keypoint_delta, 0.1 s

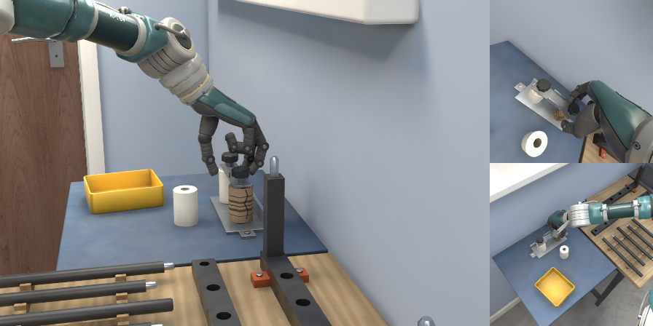R -25 296 972, 0 100 0, 95 0 30, 44, tips 15 20 124, 24 77 126, 5 81 127, -10 41 65, -22 39 59. Base. Camera 1197, 0 29 96, 100 0 0

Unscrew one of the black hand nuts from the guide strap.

R516501504505500503492500496t500499500i500495499m501491499r500499501l500500500 B500501502
